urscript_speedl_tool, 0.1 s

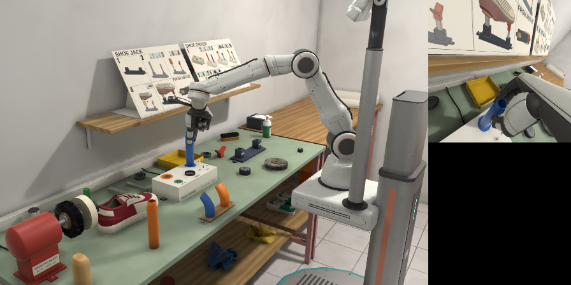R -105 564 1694, -15 99 6, 9 -5 100, 26, tips 22 44 176, 34 93 178, 9 89 178, -15 61 80, -31 59 72. Base. Camera 762, 0 32 95, 100 0 0

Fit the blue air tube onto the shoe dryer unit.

speedl(in_tool([-0.016, -0.002, 0.060, 0.00, 0.00, 0.00]), a=5)
rq_move(235)
set_thumb([0.004, 0.122, -0.060])
set_index([-0.010, -0.067, -0.024])
set_middle([0.004, -0.054, -0.019])
set_ring([0.000, 0.000, 0.000])
set_little([0.000, 0.000, 0.000])
set_base([0.000, 0.000, 0.00])
